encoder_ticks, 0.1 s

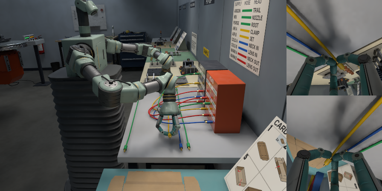R joints 64 54 -70 96 102 -133 83, 501 -443 47, 2 -43 -90, 100 4 0, 4, tips 0 -15 132, 2 3 131, -8 7 132. L joints 78 35 -91 99 117 -136 112, 501 264 48, 1 44 -90, -100 5 1, 3, tips 0 15 132, 1 -3 131, -8 -7 131. Torso joints 394. Camera 464 -1283 553, -8 93 -35, 100 7 -5
2771,2659,1254,3138,3212,539,2994,4,0,-15,132,2,3,131,-8,7,132,2930,2442,1012,3177,3384,504,3327,3,0,15,132,1,-3,131,-8,-7,131,394

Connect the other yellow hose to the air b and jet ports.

2796,2739,1206,3285,3301,502,3134,0,0,-2,124,-12,-7,118,6,-3,119,2980,2482,952,3329,3459,499,3483,0,0,1,124,-14,8,117,5,3,119,395
